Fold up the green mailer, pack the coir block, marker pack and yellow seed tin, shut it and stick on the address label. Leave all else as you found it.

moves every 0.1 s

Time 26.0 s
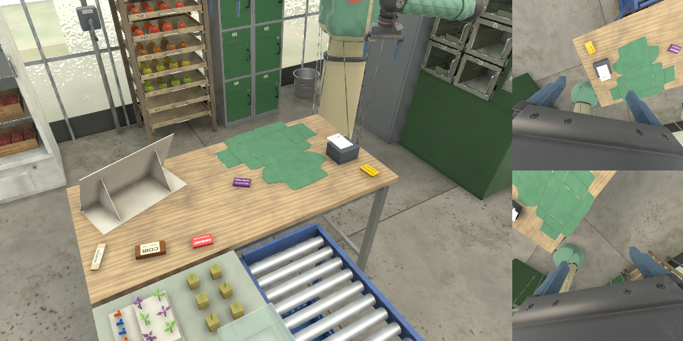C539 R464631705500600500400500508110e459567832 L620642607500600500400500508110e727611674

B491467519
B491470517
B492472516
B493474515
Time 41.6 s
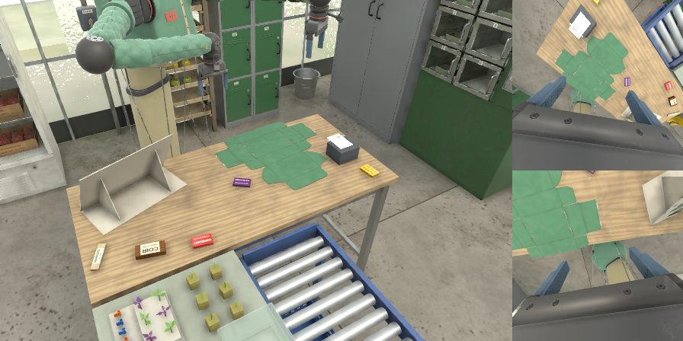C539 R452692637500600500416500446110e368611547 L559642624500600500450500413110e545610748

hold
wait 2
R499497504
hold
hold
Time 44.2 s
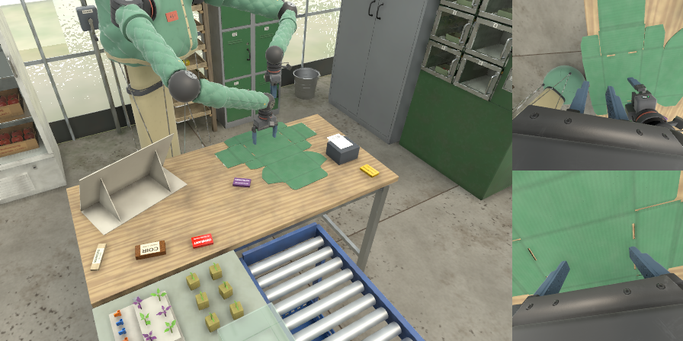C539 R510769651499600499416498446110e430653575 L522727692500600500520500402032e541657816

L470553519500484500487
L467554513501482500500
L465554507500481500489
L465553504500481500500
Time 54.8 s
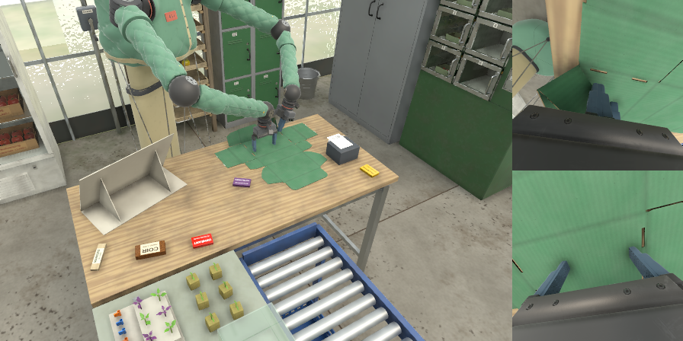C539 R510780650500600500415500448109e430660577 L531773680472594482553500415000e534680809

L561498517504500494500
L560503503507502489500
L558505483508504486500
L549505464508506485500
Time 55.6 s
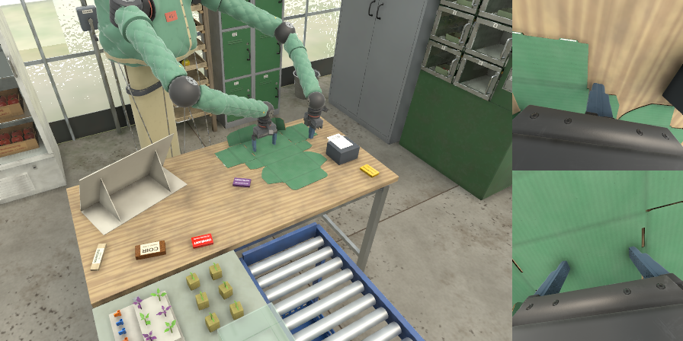C539 R510780650500600500415500448109e430660577 L573776666498600499543500410000e538674779

L503498494
L500499501500500499500
hold
L499501499
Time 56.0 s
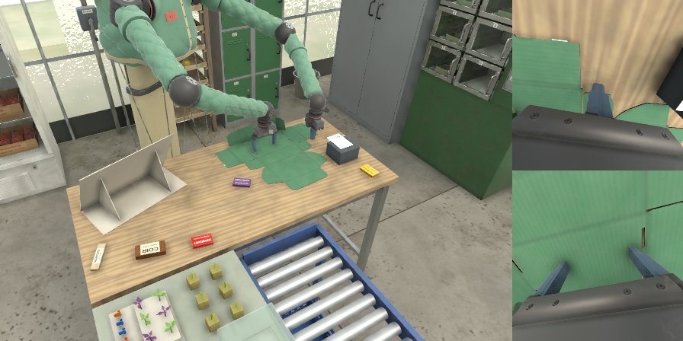C539 R510780650500600500415500448109e429660577 L574776664500600500542500409000e538674777

R495517499 L497508497
L494514496
R494517499 L491511495500500499500
L490504493
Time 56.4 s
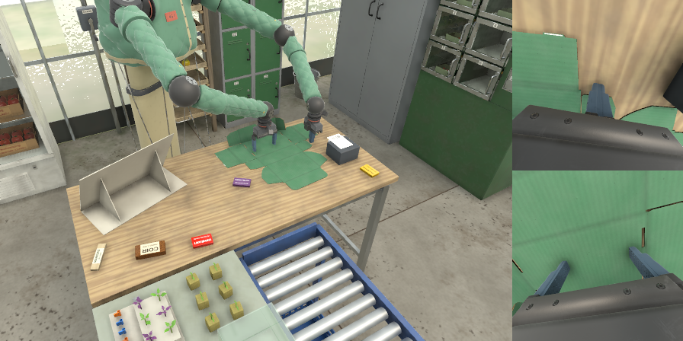C539 R510780650500600500415500448109e430660577 L573780663500600500542500409000e537676775

L492499495
L495499497499500500500
L495498498493500497500
L495497498487500493500
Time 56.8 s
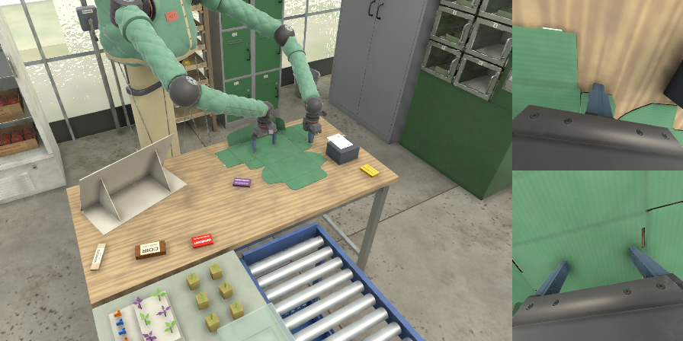C539 R510780650500600500415500448109e429660577 L572780662503600497542496409000e537676777

R495517500 L495497498481500492500
L495496497477499494500
L494496497476496500500
L493496497478494507500
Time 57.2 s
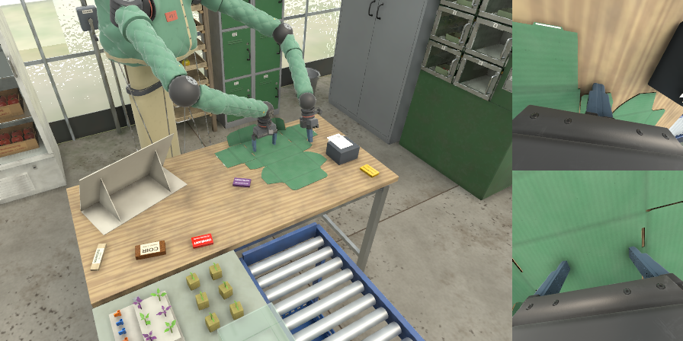C539 R510780650500600500415500448109e429660577 L572779662513594468543465417000e535680794

L492496496482494515500
L491495495484494519500
L492493495487495518500
L492492495491497516500
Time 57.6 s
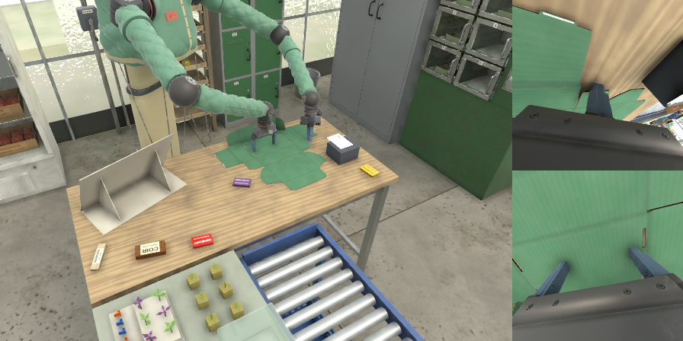C539 R510780650500600500415500448110e429660577 L570777661497585448559460430000e532685802

R500499499500500500500 L501499500503501495500
hold
L500500500
R498499501
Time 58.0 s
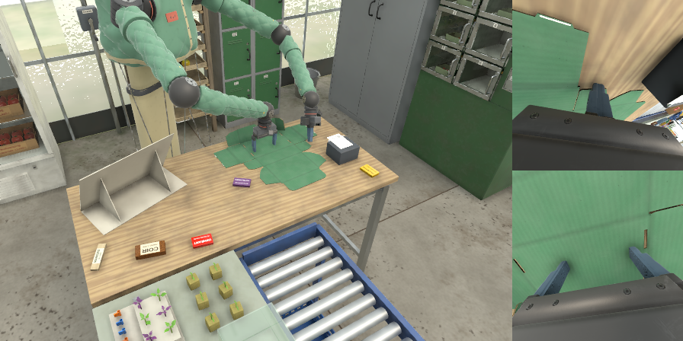C539 R510780650500600500414500448110e429660577 L571778661500587450557459428000e533684801

hold
hold
hold
hold
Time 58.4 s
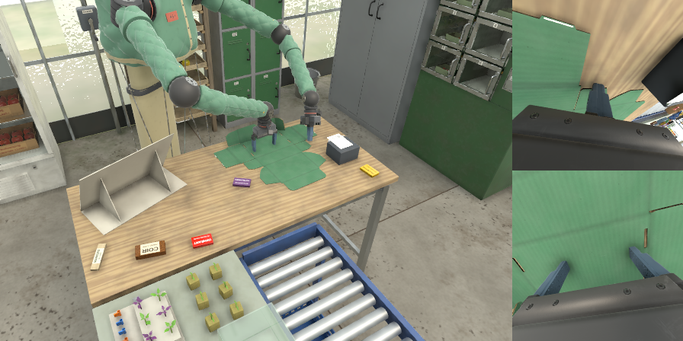C539 R510780650500600500415500448110e429660577 L571777662500587450557459429000e533683802

hold
hold
R496507501 L499499500506502499500
R494514501 L500499500513505499500
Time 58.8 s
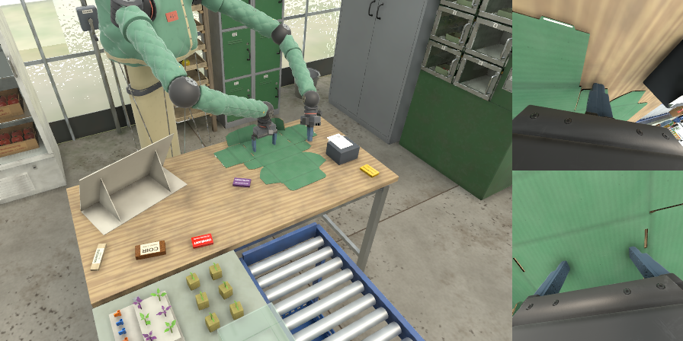C539 R510780650500600500415500448110e429661577 L571777662500589455555463425000e533683801

R493516501 L502498500519507498500
L503500501523508498500
L504500500524508498500
L503499499524508498500
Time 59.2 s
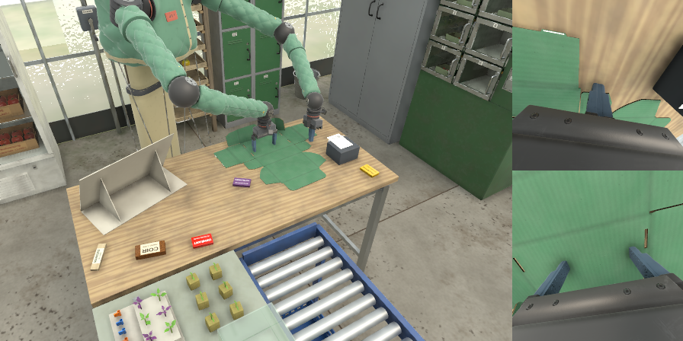C539 R510780650500600499415500448110e429661577 L572778662498599485545487412000e537676785

L500503499518506498500
L497506499512504498500
L492507498
R493516502 L491502496
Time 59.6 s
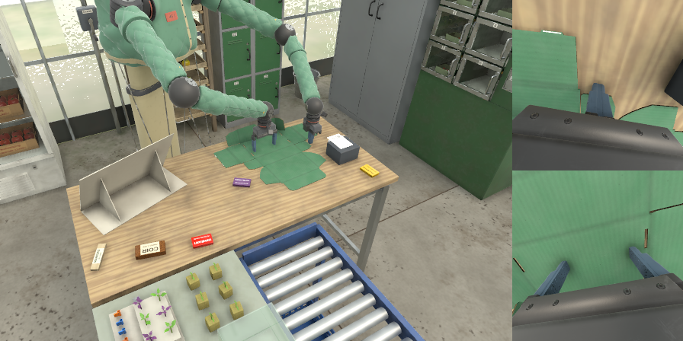C539 R510780650500600499415500448110e429661577 L571780661500600500541500409000e537674774

L493500497
hold
hold
R494516501 L495500498500500501500
R495515500 L495500497499500500500
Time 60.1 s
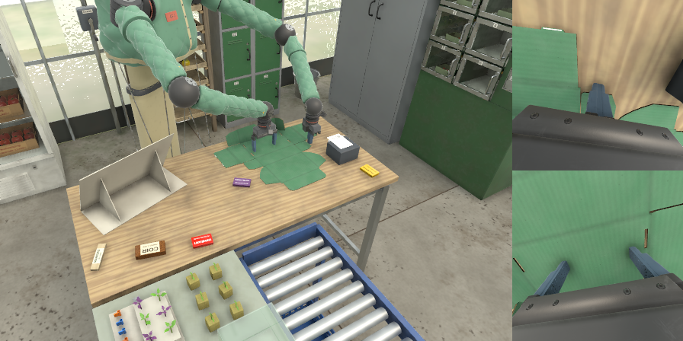C539 R510780650500600499415500448110e429661577 L571780661501600500541500409000e537674773

L495499497493500497500
L495498497486500494500
R500499500500500500500 L499499501503500501500
hold
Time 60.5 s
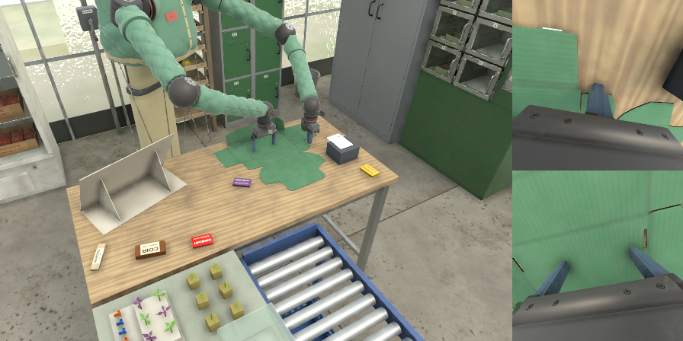C539 R510779650500600499414499448110e428661577 L570780661505600495541494409000e538675776

hold
L499499502
hold
hold
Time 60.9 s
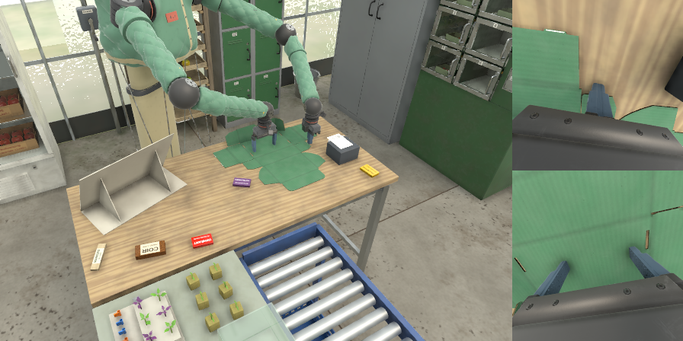C539 R510780650500600500414500448110e428661577 L570780661502600500541499409000e538674774

hold
hold
hold
hold
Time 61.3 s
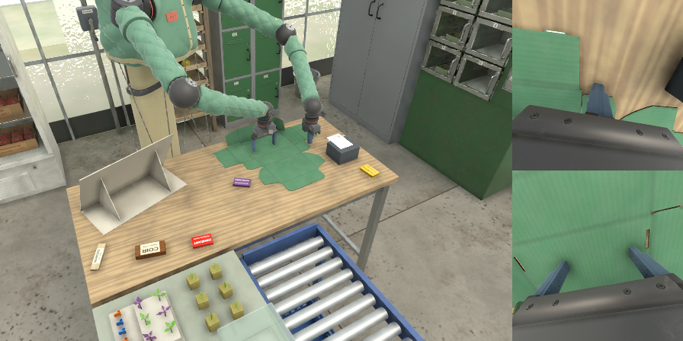C539 R510780650500600500415500448110e428661577 L570780661502600500541499409000e538674774

R498505500 L500499499500501501500
R497511500 L500499498500502502500
R496512500 L497500497
L494501496
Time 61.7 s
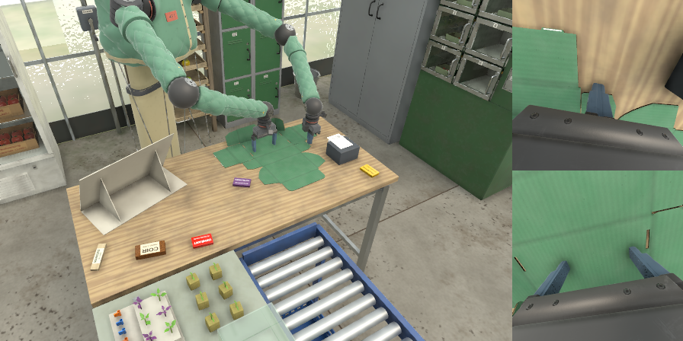C539 R510780650500600499415500448110e428661577 L570780660500600500539500408000e537674773

hold
L495500497499500500500
L496499498494500497500
L496497498488500494500
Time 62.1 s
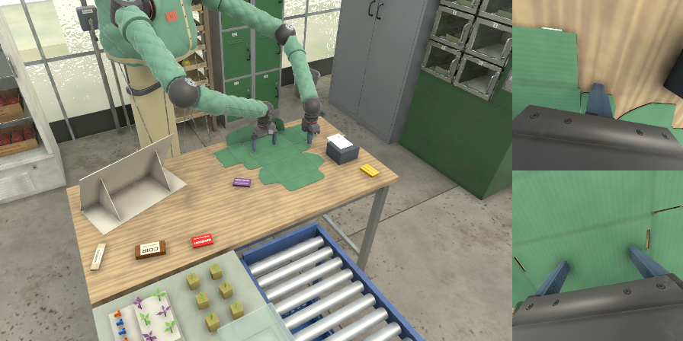C539 R510780650500600500415500448109e428661577 L570780660504600495540493408000e537674774

L496497499484500493500
L496497499482500494500
L495496498481499496500
L495496498481498498500
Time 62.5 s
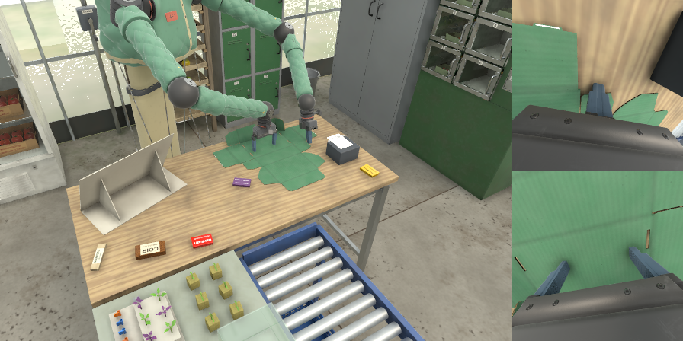C539 R510780650500600500414500448109e428662577 L570779660513595470539467414000e537677788

L494497498484497504500
L493497498487495511500
L494496496488494515500
L494496497489495516500
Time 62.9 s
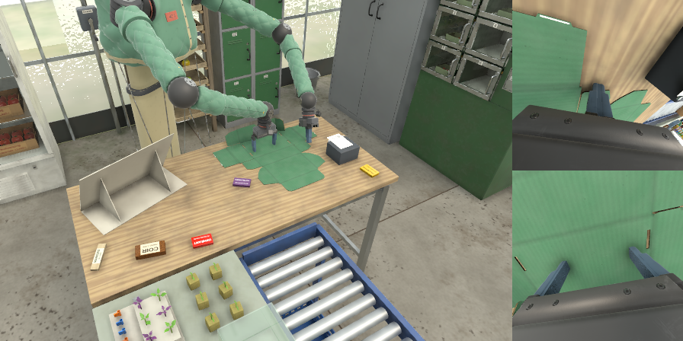C539 R510780650500600500414500448109e428662577 L569779660505589456549459423000e535681797

L494495497490496516500
L493494497491498515500
L491489496496500511500
L489485494502502507500
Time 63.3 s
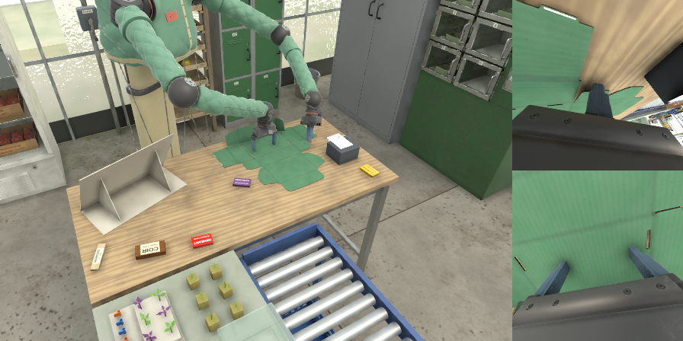C539 R510780650500600500414500448109e428662577 L568775659489584446560463429000e533684800

L486483492509504505500
L483483490514506505500
L481485489517507505500
L486485491518507505500
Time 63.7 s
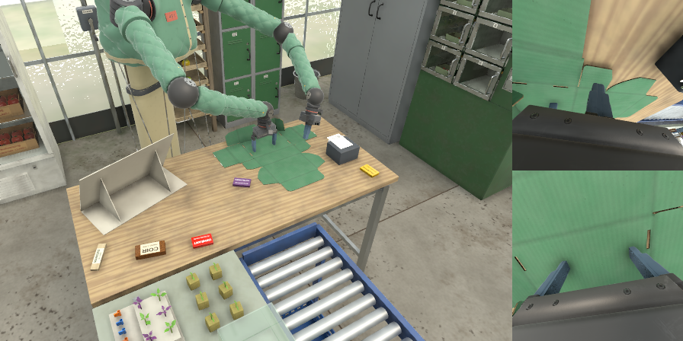C539 R510780650500600500414500448109e428662577 L562769656479592465556482419000e536678791

L482489490517507504500
L479492489515505502500
L473497486511503500500
L469503483507502499500
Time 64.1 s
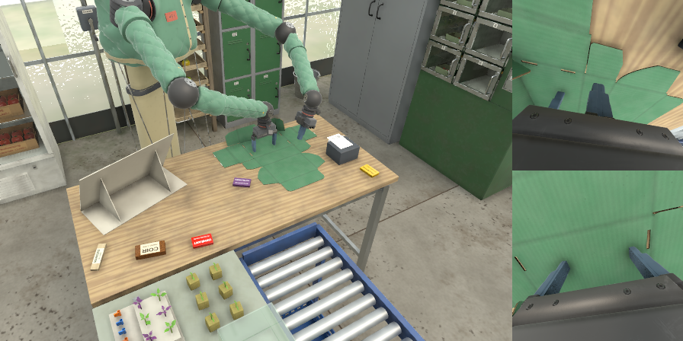C539 R510780650500600500414500448109e428662577 L553767650475596484551499414000e538673777

L468514483503501498500
L472521485502500497500
L475523487
L482516489501500498500
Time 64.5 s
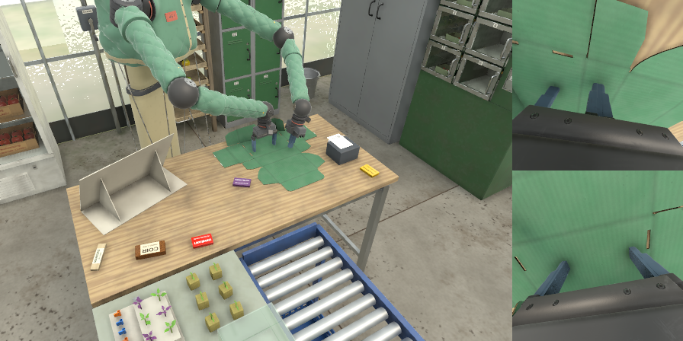C539 R510780650500600500414500448109e428662577 L542776644478597487550500414000e535677769

L494503497
L505489504
L513475508500500499500
L513469509501500498500
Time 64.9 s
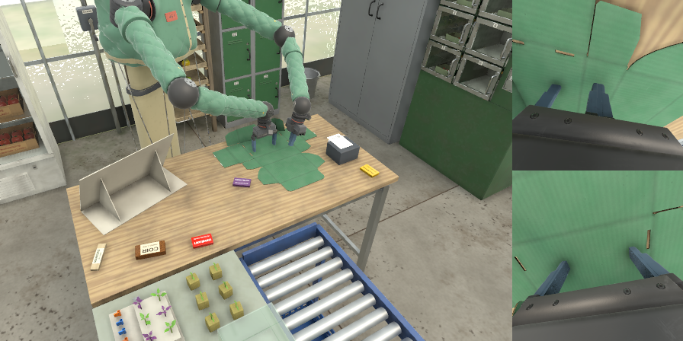C539 R510780650500600500414500448109e428662577 L544770645480597488550499413000e536675769

L512473509501500498500
L511481507501500498500
L507490505
hold
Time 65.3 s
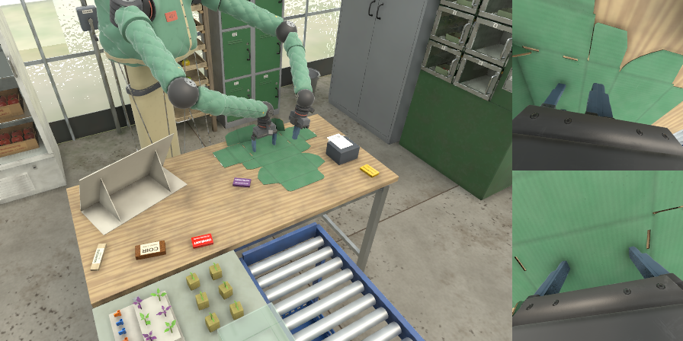C539 R510780650500600500414500448109e428662577 L548764647482598489550499413000e539670772

hold
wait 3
L500499502
hold
hold
